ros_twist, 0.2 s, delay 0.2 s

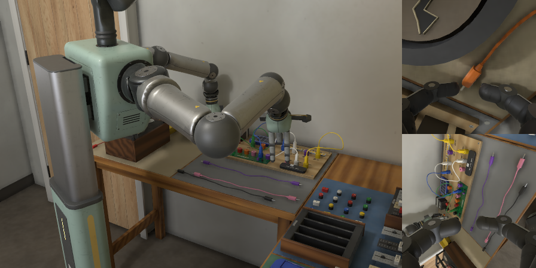R 478 -347 285, 56 44 -71, -49 -52 -70, 16, tips 0 -18 129, 23 102 129, 0 16 131, -23 101 131. L 680 289 11, 1 -13 -99, 69 72 -9, 21, tips 0 21 129, 23 -103 129, 0 -18 131, -23 -100 132. Base. Camera -466 -1261 849, 52 75 -40, 82 -57 -3

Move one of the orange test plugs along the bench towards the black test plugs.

right_twist: {linear: {x: -0.001, y: 0.003, z: 0.001}, angular: {x: 0.00, y: 0.00, z: 0.00}}
right_gripper: {position: 0.016}
right_thumb: {thumb_x: 0.000, thumb_y: 0.000, thumb_z: 0.000}
right_index: {index_x: 0.000, index_y: 0.000, index_z: 0.000}
right_middle: {middle_x: 0.000, middle_y: 0.000, middle_z: 0.000}
right_ring: {ring_x: 0.000, ring_y: 0.000, ring_z: 0.000}
left_twist: {linear: {x: -0.003, y: 0.000, z: -0.001}, angular: {x: -0.02, y: 0.01, z: -0.01}}
left_gripper: {position: 0.021}
left_thumb: {thumb_x: 0.000, thumb_y: 0.000, thumb_z: 0.000}
left_index: {index_x: 0.000, index_y: 0.000, index_z: 0.000}
left_middle: {middle_x: 0.000, middle_y: 0.000, middle_z: 0.000}
left_ring: {ring_x: 0.000, ring_y: 0.000, ring_z: 0.000}
cmd_vel: {linear: {x: 0.000, y: 0.000}, angular: {z: 0.00}}
